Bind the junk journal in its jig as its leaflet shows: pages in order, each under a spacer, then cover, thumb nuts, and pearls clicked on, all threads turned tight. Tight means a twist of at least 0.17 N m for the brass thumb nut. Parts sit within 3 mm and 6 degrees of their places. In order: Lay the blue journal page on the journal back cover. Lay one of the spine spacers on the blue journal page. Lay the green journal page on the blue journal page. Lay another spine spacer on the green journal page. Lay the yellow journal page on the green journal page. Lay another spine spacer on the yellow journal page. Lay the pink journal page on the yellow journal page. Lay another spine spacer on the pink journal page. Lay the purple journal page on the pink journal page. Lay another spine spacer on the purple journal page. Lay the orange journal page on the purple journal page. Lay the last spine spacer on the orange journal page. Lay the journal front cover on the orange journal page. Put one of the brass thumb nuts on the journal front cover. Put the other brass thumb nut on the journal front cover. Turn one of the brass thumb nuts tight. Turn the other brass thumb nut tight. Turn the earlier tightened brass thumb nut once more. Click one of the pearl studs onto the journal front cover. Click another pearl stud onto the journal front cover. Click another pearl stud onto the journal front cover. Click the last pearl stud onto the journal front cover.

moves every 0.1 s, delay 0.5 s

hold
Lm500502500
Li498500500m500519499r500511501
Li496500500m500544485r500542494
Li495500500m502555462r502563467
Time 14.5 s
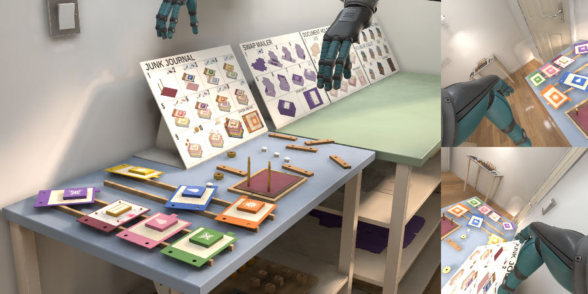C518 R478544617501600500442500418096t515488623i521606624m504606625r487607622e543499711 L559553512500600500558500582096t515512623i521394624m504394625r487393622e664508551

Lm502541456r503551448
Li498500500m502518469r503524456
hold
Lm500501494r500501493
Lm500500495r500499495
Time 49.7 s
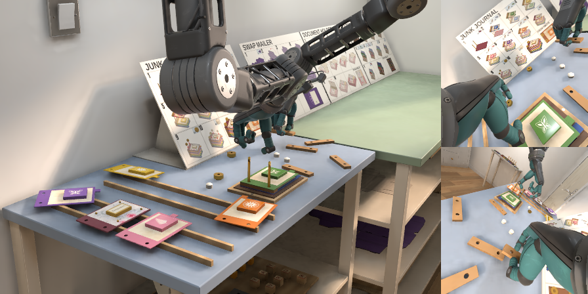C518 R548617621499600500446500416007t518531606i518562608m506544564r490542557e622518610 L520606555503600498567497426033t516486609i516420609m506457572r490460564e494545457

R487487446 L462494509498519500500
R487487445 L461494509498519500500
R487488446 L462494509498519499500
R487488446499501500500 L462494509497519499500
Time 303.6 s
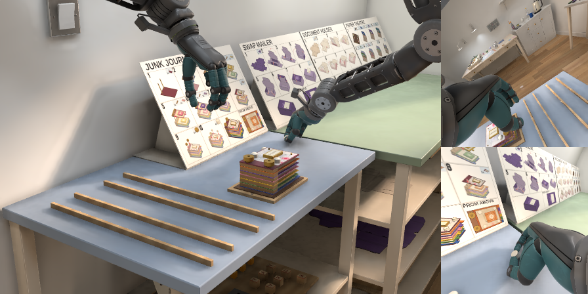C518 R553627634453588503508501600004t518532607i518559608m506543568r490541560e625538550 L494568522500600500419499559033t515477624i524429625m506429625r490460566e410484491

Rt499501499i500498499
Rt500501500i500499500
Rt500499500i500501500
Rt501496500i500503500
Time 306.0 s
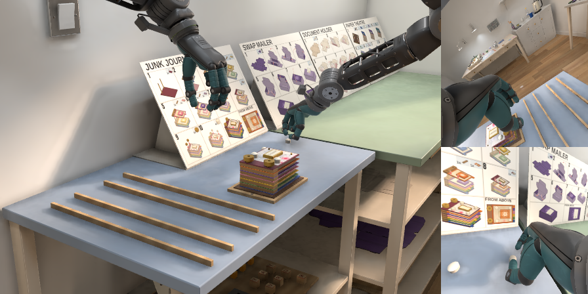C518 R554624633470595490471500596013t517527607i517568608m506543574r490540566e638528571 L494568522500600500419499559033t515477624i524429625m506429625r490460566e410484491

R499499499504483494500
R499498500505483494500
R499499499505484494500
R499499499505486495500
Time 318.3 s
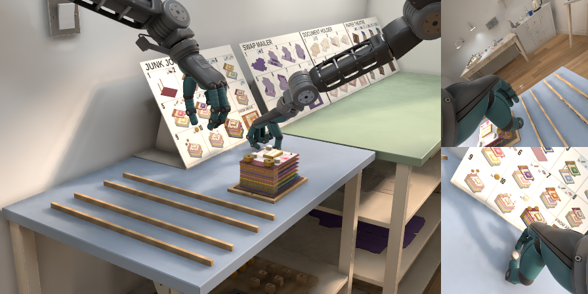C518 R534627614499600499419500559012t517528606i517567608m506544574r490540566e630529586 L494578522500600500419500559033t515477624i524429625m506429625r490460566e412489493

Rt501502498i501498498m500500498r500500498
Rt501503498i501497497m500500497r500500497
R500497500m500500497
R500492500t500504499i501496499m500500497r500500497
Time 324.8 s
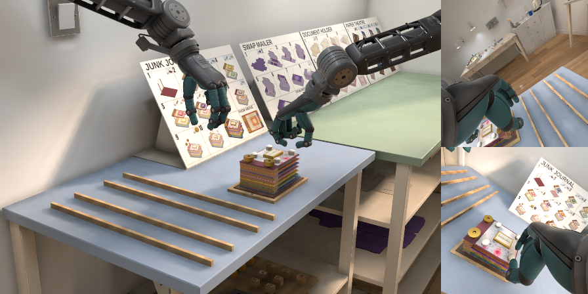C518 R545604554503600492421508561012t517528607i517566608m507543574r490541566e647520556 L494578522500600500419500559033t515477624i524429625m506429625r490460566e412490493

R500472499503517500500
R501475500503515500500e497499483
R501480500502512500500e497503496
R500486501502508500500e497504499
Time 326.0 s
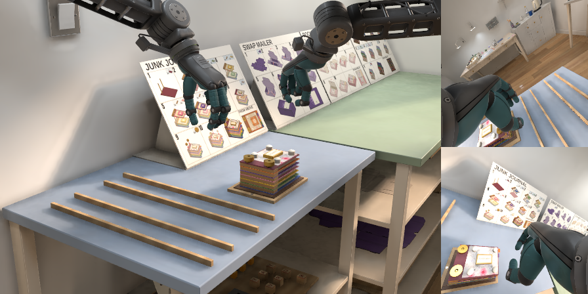C518 R546579554499600499459500591012t517528607i517566608m507543574r490541566e647516537 L494578522500600500419500559033t515477624i524429625m506429625r490460566e412490493

hold
hold
hold
hold
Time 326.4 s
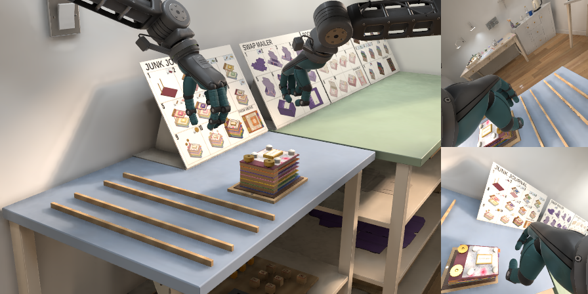C518 R546579554499600499459500591012t517528607i517566608m507543574r490541566e647516537 L494578522500600500419500559033t515477624i524429625m506429625r490460566e412490493

hold
hold
hold
hold
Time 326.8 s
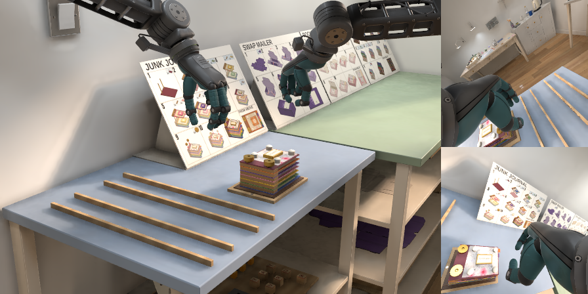C518 R546579554499600499459500591012t517528607i517566608m507543574r490541566e647516537 L494578522500600500419500559033t515477624i524429625m506429625r490460566e412490493

done
